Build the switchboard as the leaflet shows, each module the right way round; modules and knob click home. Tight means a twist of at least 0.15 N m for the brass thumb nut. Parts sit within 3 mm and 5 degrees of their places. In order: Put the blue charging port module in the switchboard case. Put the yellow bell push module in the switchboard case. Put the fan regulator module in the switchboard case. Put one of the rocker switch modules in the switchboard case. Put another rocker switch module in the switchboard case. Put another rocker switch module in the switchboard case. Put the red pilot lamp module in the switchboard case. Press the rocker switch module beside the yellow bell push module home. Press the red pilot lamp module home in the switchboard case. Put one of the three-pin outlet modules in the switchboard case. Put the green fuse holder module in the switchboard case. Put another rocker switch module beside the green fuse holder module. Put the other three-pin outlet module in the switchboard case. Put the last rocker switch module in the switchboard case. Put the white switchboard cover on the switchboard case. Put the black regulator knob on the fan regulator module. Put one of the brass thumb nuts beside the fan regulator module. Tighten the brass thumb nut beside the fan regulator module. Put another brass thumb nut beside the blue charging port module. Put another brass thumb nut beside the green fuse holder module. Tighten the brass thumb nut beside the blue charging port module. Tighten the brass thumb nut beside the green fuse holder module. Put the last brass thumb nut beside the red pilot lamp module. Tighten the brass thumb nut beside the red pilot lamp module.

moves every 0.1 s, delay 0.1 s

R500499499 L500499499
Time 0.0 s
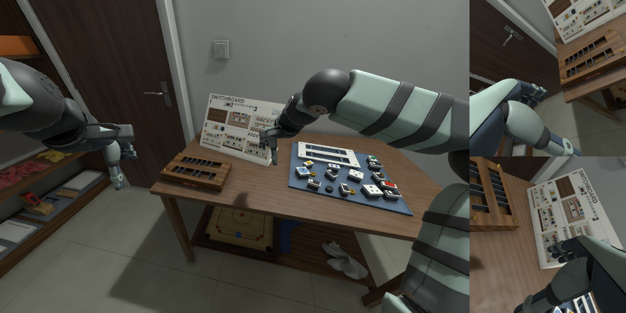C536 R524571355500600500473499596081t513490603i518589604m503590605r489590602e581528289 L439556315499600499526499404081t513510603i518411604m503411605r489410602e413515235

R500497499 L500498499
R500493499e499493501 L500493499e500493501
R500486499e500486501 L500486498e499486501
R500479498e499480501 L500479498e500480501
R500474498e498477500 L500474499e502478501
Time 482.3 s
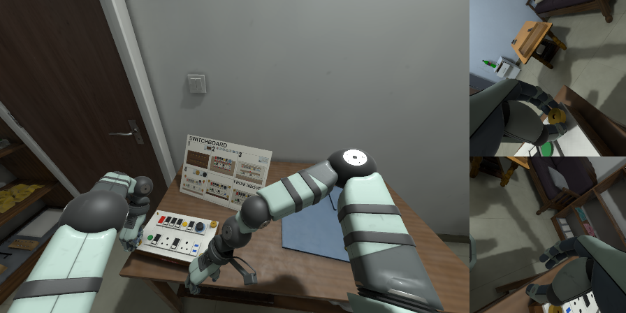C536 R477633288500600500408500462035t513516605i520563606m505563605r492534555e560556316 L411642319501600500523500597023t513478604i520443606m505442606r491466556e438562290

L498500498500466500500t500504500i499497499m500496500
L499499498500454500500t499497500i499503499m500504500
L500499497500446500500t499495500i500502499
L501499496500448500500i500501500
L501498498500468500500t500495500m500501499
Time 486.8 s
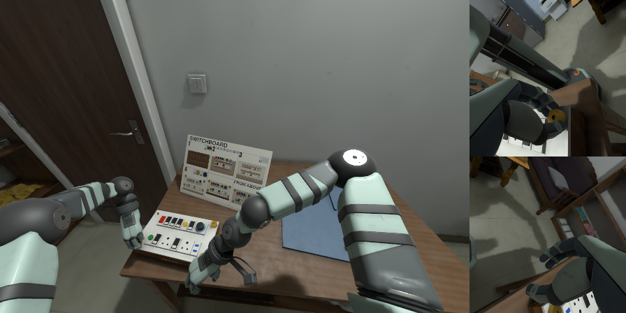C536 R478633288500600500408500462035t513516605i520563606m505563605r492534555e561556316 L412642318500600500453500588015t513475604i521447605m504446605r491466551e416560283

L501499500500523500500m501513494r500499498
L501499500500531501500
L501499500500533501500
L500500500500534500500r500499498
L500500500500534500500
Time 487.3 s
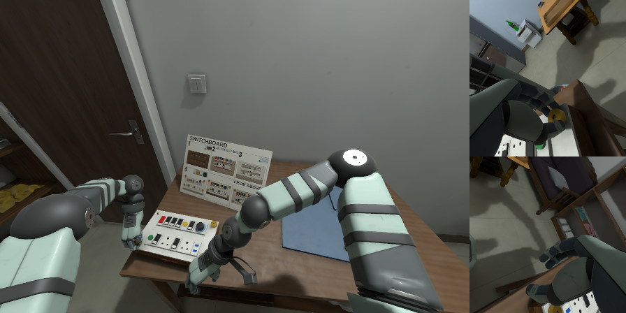C536 R478633288500600500408500462035t513516605i520563606m505563605r492534555e560556316 L412642318500600500496500600015t514474604i521447605m505445605r491465549e429561288

L500499500500525500500
hold
L500499499501503500500
Lt501478491i497513495m500513494
Lt500490497i498506498m500506498
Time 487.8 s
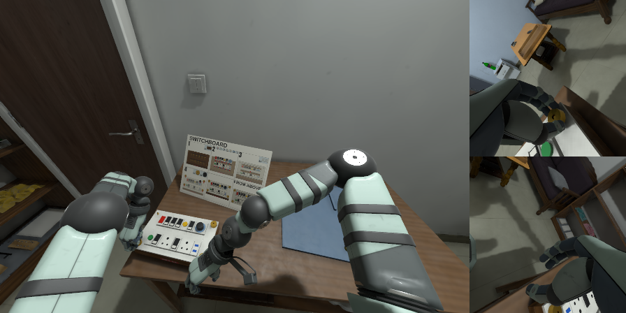C536 R478633288500600500408500462035t513516605i520563606m505563605r492534555e561556316 L412642319500600500524500597015t513474604i521447605m505445605r491464547e438563290

Lt501500500i500499500m500500501
Lt500501500m500499500
hold
L500500499t500501500i500500499m500500499
Lt500502500i500499500m500499500
Lt500505500i500494500m500495500r500500501
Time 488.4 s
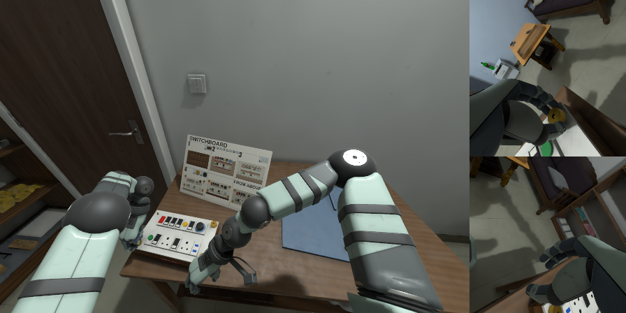C536 R478633288500600500408500462035t513516605i520563606m505563605r492534555e560556316 L412642319500600500524500597021t513476604i522444605m505442606r491464547e438563290

Lt499506500i499493499m500494499r500501504
Li498494499m501494499
Li499498500m501499500r500501505
Lm500502500r500501504
Li500501500r500501504
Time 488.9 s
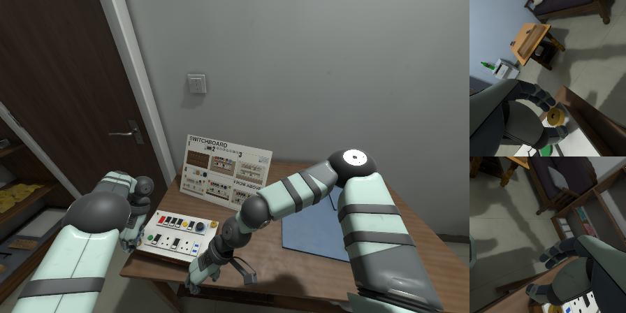C536 R478633288500600500408500462035t513516605i520563606m505563605r492534555e560556316 L412642319500600500524500597032t513482604i520438605m506437605r491466553e438563290

Li500501500m500502500
hold
hold
L500500497500482500500
L500500497500464500500
L498499497500453499500t500498500i500503500m500503500
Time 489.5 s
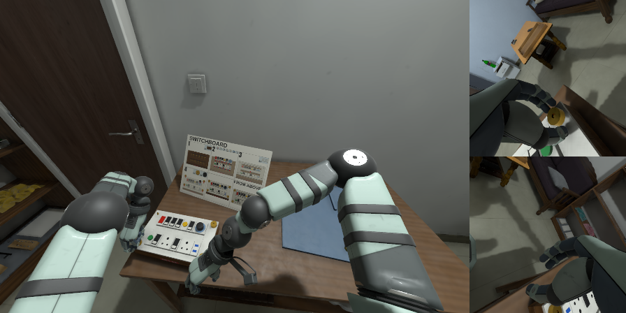C536 R477633287500600500408500462035t513516605i520563606m505563605r492534555e560556316 L411642318500600500508500600031t513482604i520439605m505439605r491466555e428562288

L499499497500449499500t500496500i500505500m500505500
L501498497500458500500m500505500
L502498498500479500500t500497500i500505500m500505500
Lt500497500i500505500m500501500
Lt500497500i500505500
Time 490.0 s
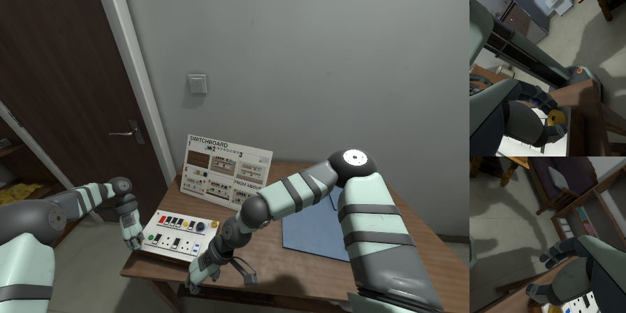C536 R478633288500600500408500462035t513516605i520563606m505563605r492534555e561556316 L412642318500600500446500584022t513479604i520444605m506444606r491466555e414560282

Lt500497500i500505500
Lt500496499i499503499m500504498
Lt501486496i498508497m499510496r500500498
Lt502476491i497512495m499514494
Lt503475490i498513495m499514495r500500497
Lt502482494i499510497m500510497
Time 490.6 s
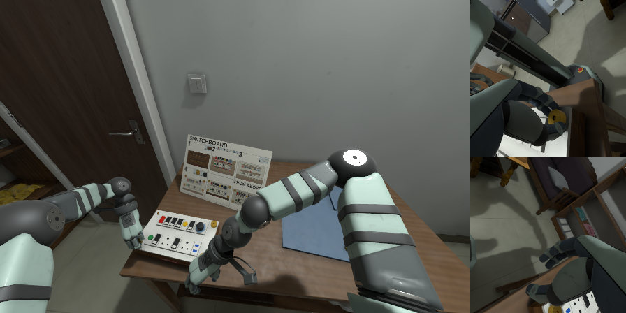C536 R478633288500600500408500462035t513516605i520563606m505563605r492534555e561556316 L412642318500600500447500585016t513476604i520447605m505446605r491466554e414560282

Lr500500498
Li498509497r500500498
L501500499500508500500t501483494r500500498
L500500499500522500500
L500500500500533500500r500499498
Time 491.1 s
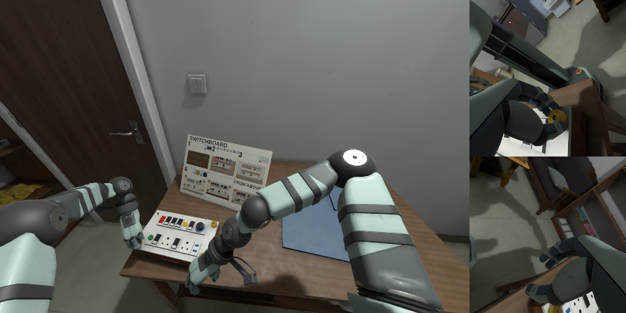C536 R478633288500600500408500462035t513516605i520563606m505563605r492534555e561556316 L412642318501600500459500591016t513476604i520447605m505445605r491466550e417561284

L501500500500537501500t501480493i498511496m500511495r500499498e533503513
L501500500500537501500t501478492i498512496m500513495r500499498
L500500500501537500500t501475490i498514495m500514494r500499498
L500500500500529500500m499514494
L500499500500515500500r500499499
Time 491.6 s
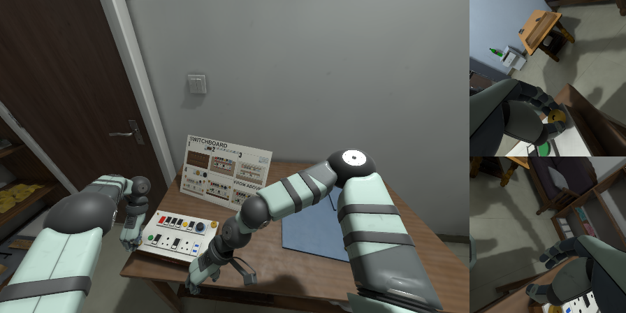C536 R478634288500600500408500462035t513516605i520563606m505563605r492534555e560556316 L411642319500600500520500598016t513475604i521448605m506445605r491465548e436563290

Lt502476490i497513495
L500500499
Lt501488496i498507498m500508497
Lt501500500i501500500m501500500
Lt500501500i501500500
Li501500500m500499500
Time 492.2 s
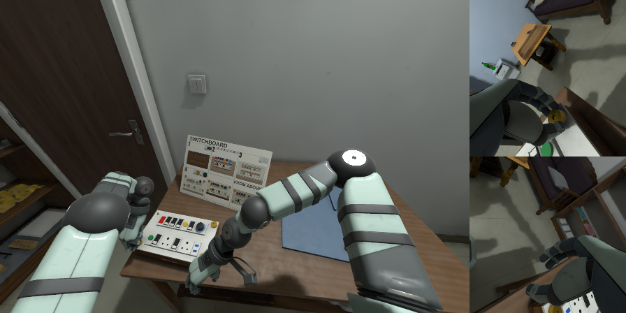C536 R478634288500600500408500462035t513516605i520563606m505563605r492534555e560556316 L412642319500600500524500597019t513476604i521446606m505443606r491464547e438563290

Lt500501500i500500499
Li500499500m500499500
Lt500505500i499495500m500496500
Lt500506500i499492500m501494499r500501504
Li498494500
Li499497500m501499500r500501504
Lm500501500r500501504
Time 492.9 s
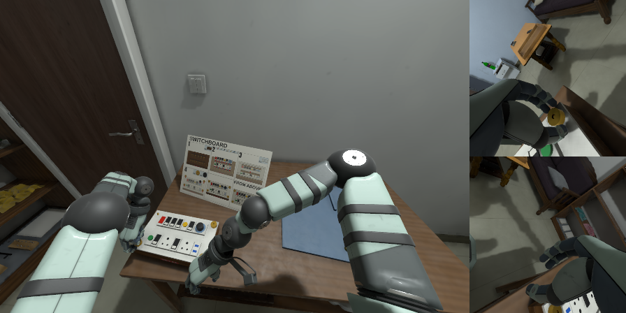C536 R478634288500600500408500462035t513516605i520563606m505563605r492534555e560556316 L412643319500600500524500597031t513482604i520438605m505437605r491465550e438563290

Lr500501504
Lt500500501i500501500
Lr500500502
hold
L500500498500491500500
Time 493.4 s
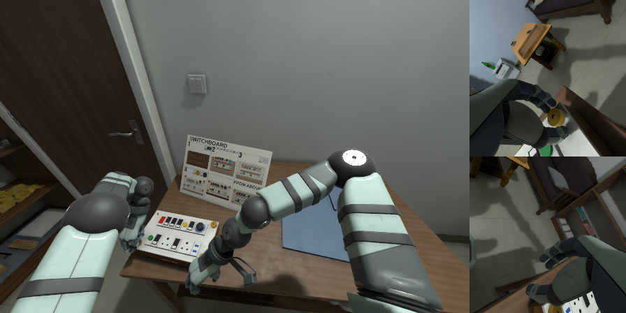C536 R478633288500600500408500462035t513516605i520563606m505563605r492534555e560556316 L412643319500600500524500597031t513482605i520439605m505438605r491466555e438563290

L500500497500474500500
L500499497501460500500t500497500i500503500m500502500
L500499497501453500500t500494500i500505500m500505500
L500498498500456500500i500505500
L501499498500475500500t500494500i500506500m500505500
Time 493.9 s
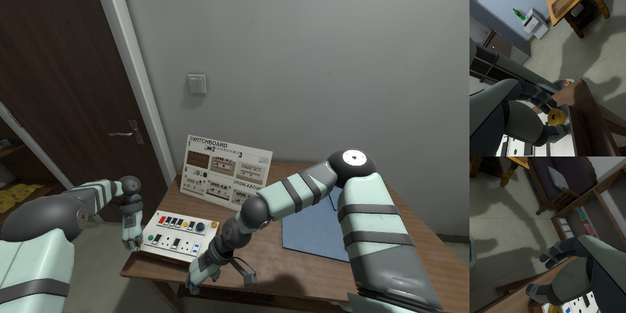C536 R478634288500600500408500462035t513516605i520563606m505563605r492534555e561556316 L412643318500600500460500592022t513478605i520443605m505442605r491466555e418560284

L501499499500491500500t500495500i500506500m500505500
Lt500499500i500506500m501500500
Lt500496499i500502499m500502499
Lt501485495i499506497m500507497r500500499
Lt502478492i498510496m499511496r500500497
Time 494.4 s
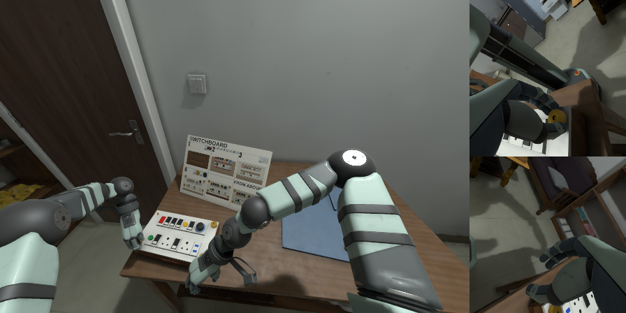C536 R478634288500600500408500462035t513516605i520563606m505563605r492534555e560556316 L412642318500600500452500588018t513476605i521446605m505444605r491466555e416560283

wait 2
Lt502480493i498510497m500511496r500500498
Lt502479492i498511497r500500498
Lr500500498
L502499499500504500500t502478491i498511496m500511495r500500498
L501499499500516500500t502477491m500512495r500499498
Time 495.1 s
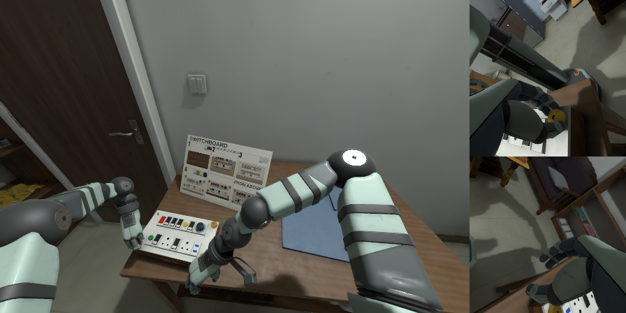C536 R478634288500600500408500462035t513516605i520563606m505563605r492534555e561556316 L412643318500600500453500588016t513474604i520447605m505444605r491466550e416561283

L501499499501528500500t502476491i498512496r500499498
L501499499500533500500t502475489i498513495m499513494r500499498
L501499500500534501500r500499498
L501499499500533501500m499513495e538504510
L501499499500530500500t501474489i497513495r500499499
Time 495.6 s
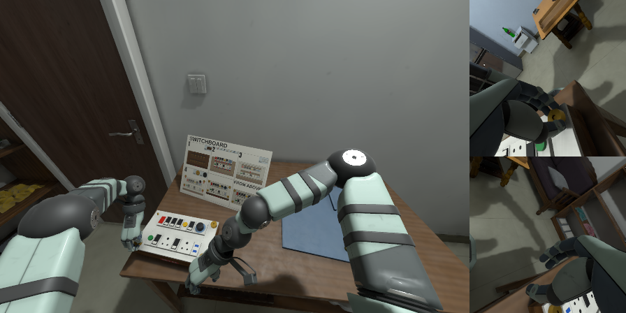C536 R478634288500600500408500462035t513516605i520563606m505563605r492534555e560556316 L412643318500600500502500600015t515473604i521448605m505445605r491464547e432562289

L501499499500518500500
Lt500474489m500514494
hold
Lt500483494i498509497m500509497
Lt500496499i500502499m499502499
